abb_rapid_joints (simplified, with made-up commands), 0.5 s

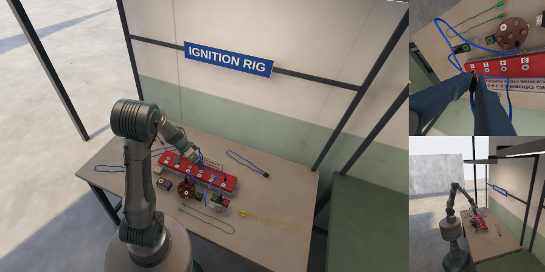R joints 8 14 133 -49 38 86, 412 -169 268, 3 -47 -88, 81 53 -26, 12. Torso joints 266. Base. Camera -274 -226 1179, 70 4 -71, 7 -100 2
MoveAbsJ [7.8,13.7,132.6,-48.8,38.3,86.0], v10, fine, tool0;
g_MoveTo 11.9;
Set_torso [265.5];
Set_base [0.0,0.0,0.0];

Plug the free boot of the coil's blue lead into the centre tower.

MoveAbsJ [-2.1,14.9,134.1,-43.4,39.6,114.1], v200, fine, tool0;
g_MoveTo 0.3;
